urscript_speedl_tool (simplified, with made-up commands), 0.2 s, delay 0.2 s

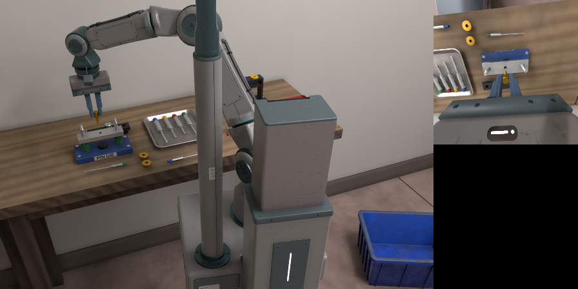R -378 658 1172, 1 100 0, -93 1 -36, 14. Base. Camera 808, -1 56 83, 100 1 0

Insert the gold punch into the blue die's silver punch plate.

speedl(in_tool([0.000, 0.000, 0.000, 0.00, 0.00, 0.00]), a=5)
rq_move(255)
set_base([0.000, 0.000, 0.00])
